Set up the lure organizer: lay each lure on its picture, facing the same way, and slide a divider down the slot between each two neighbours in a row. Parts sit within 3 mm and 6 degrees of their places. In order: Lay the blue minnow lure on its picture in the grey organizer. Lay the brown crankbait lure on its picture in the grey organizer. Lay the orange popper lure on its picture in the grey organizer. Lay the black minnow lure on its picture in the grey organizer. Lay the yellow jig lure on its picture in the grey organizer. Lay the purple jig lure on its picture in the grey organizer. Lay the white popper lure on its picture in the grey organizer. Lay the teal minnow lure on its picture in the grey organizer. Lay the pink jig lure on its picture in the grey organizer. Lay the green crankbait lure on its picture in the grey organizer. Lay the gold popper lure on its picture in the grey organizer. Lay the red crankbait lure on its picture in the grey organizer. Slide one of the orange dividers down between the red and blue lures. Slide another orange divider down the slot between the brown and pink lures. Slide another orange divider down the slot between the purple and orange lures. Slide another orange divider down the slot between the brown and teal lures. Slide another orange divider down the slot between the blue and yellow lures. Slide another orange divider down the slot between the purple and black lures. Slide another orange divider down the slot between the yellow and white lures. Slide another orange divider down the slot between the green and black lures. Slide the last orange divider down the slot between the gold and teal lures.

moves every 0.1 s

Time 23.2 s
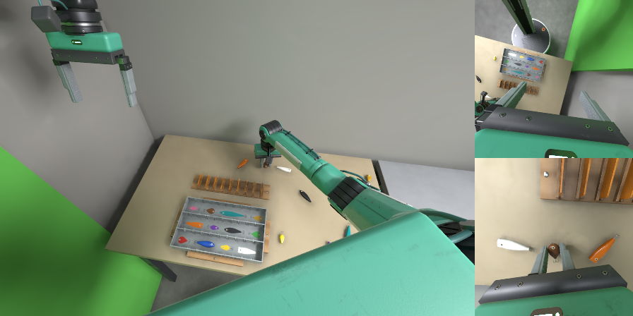C551 R534700399501600500400501494024e578632318 L430572345495596473400498510110e394496277 E481550

hold
hold
hold
hold
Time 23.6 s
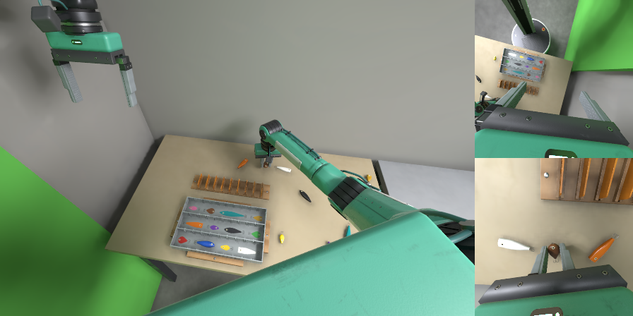C551 R534700399501600499400501494024e578632318 L430572345495596473400498510110e394496277 E481550

hold
R499499499
hold
hold
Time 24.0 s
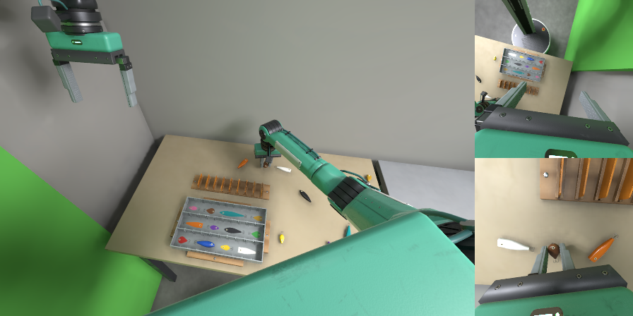C551 R533700399501600499400501494024e578632318 L430572345495596473400498510110e394496277 E481550

hold
R498493497501499500496
R495487493501497500509
R487482486500491500500
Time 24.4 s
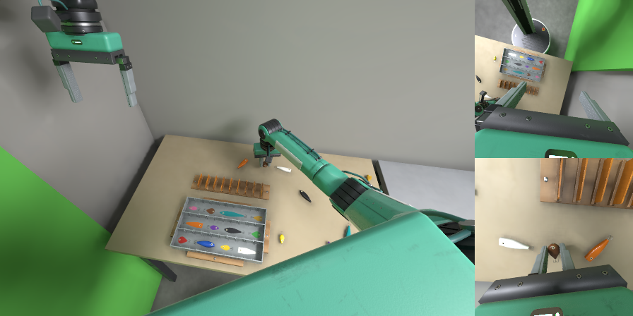C551 R532697397501600500400501490024e579632317 L430572345495596473400498510110e394496277 E481550

R478481479500485500500
R468486469500479500500e500502498
R460494461499474500500e497504497
R454498456499470500500
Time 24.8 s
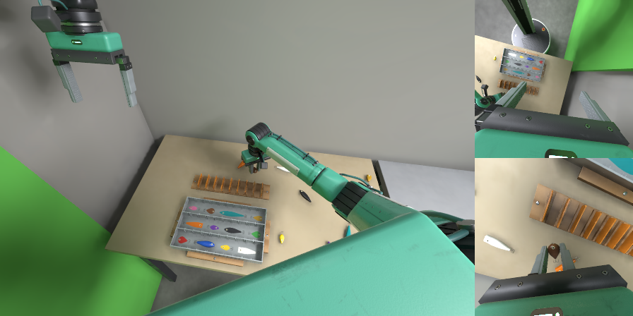C551 R517692384501600500410501457025e580633315 L430572345495596473400498510110e394496277 E481550

R450498454500468500500
R451498454500468500500
R450499453499468500500
R452499454499469500500
